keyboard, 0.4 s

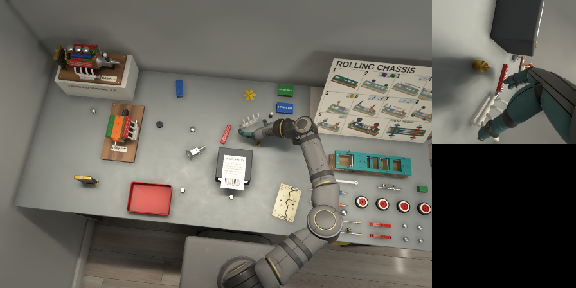R 137 1114 432, -32 71 63, -89 0 -46, 81, tips 13 -10 103, 18 88 105, 3 88 106. Base. Camera 1153, 0 95 31, 100 0 0

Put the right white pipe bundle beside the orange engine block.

> a10 f19 w17 q1
